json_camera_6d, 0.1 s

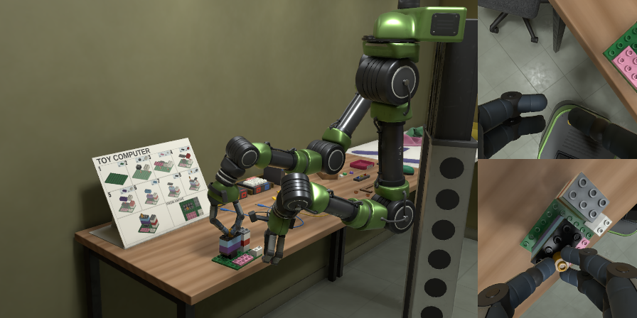R -29 205 1456, 14 95 28, 98 -17 9, 3, tips 0 -10 145, 12 12 147, -12 9 146. L 75 271 1346, -26 93 24, -9 -27 96, 19, tips 0 19 129, 12 -18 130, -12 -18 130. Base. Camera 672, 2 -97 -26
{"right": {"position": [-0.029, 0.205, 1.456], "rotation": [-0.138, -0.264, 0.955, 0.981, -0.170, 0.095], "gripper": 0.003, "thumb": [0.000, -0.010, 0.145], "index": [0.012, 0.012, 0.147], "middle": [-0.012, 0.009, 0.146]}, "left": {"position": [0.075, 0.271, 1.346], "rotation": [-0.960, -0.230, -0.157, -0.092, -0.271, 0.958], "gripper": 0.019, "thumb": [0.000, 0.019, 0.129], "index": [0.012, -0.018, 0.130], "middle": [-0.012, -0.018, 0.130]}, "base": [0.000, 0.000, 0.000]}

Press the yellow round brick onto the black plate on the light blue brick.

{"right": {"position": [-0.028, 0.214, 1.460], "rotation": [-0.138, -0.264, 0.955, 0.981, -0.170, 0.094], "gripper": 0.000, "thumb": [0.000, 0.001, 0.141], "index": [0.012, 0.001, 0.142], "middle": [-0.012, 0.004, 0.144]}, "left": {"position": [0.075, 0.271, 1.346], "rotation": [-0.960, -0.230, -0.157, -0.092, -0.271, 0.958], "gripper": 0.019, "thumb": [0.000, 0.018, 0.129], "index": [0.012, -0.018, 0.130], "middle": [-0.012, -0.018, 0.130]}, "base": [0.000, 0.000, 0.000]}
